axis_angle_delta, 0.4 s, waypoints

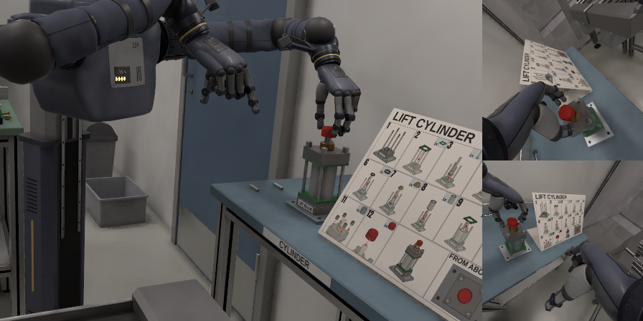R 468 -109 254, 1 26 -97, 100 -5 0, 72, tips 15 -12 123, 15 106 124, 6 44 74, -10 40 66, -21 39 60. L 601 109 201, 0 0 -100, -83 55 0, 48, tips 15 -15 124, 24 -78 125, 6 -78 125, -10 -40 66, -21 -39 60. Base. Camera 985 -1028 427, -45 86 -26, 87 48 9

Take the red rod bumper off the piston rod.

right position: 0.0 0.0 0.0; gripper: 7.2; thumb: 0.0 0.0 0.0; index: 0.0 0.0 0.0; middle: 0.0 0.0 0.1; ring: 0.0 0.0 0.0; little: 0.0 0.0 0.1
left position: 0.0 0.0 -0.5; rotation: -0.39 -0.87 -0.29 0.1; gripper: 4.7; thumb: 0.0 -0.2 0.0; index: 0.0 0.2 0.0; middle: 0.0 0.2 0.0; little: 0.0 0.0 -0.1
base: 0.0 0.0 0.0
